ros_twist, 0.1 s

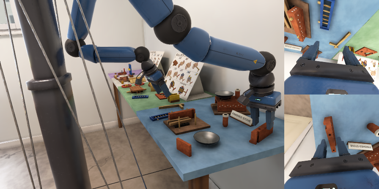R 616 -126 59, 19 10 -98, -49 87 -1, 36. L 328 210 118, 43 14 -89, -31 95 0, 78. Base. Camera 154 -698 376, 7 96 -27, 99 -10 -9

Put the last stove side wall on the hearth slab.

right_twist: {linear: {x: 0.010, y: 0.005, z: -0.034}, angular: {x: 0.00, y: 0.00, z: 0.00}}
right_gripper: {position: 0.036}
left_twist: {linear: {x: 0.000, y: 0.000, z: 0.000}, angular: {x: 0.00, y: 0.00, z: 0.00}}
left_gripper: {position: 0.078}
cmd_vel: {linear: {x: 0.000, y: 0.000}, angular: {z: 0.00}}
